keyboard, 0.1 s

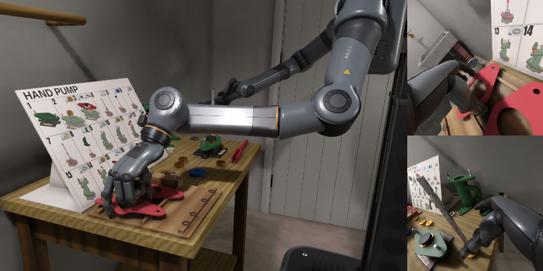R 8 255 1171, -13 64 -76, -98 1 18, 96, tips 17 -13 122, 29 106 123, 6 107 125, -18 107 121. L -149 307 579, 2 100 0, 64 -1 77, 48, tips 17 -2 124, 27 -90 125, 6 -44 69, -13 -41 62. Base. Camera 326, 0 26 97, 100 -1 0

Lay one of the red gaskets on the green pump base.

L> r6 s1 x1 thumb 0 -1 -1 middle 0 0 2 ring 0 0 1
